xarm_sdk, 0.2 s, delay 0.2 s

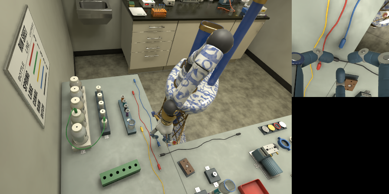R 447 -3 890, 7 3 -100, -58 81 -1, 29, tips 0 -22 133, 20 12 132, -19 11 132. Base. Camera 920 17 1706, -64 -20 -74, -43 89 13
arm.set_servo_cartesian([446.9, -2.7, 889.7, -179.3, 4.2, -144.4])
arm.set_gripper_position(175)
arm.move_thumb(0.0, -22.4, 132.8)
arm.move_index(19.7, 11.8, 132.3)
arm.move_middle(-19.4, 11.4, 132.3)
base.move(0.0, 0.0, 0.0)

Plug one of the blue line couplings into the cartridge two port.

arm.set_servo_cartesian([444.0, 8.1, 863.5, -182.1, 4.0, -133.5])
arm.set_gripper_position(176)
arm.move_index(19.6, 11.8, 132.3)
arm.move_middle(-19.0, 11.4, 132.0)
base.move(-0.1, 0.1, 0.0)
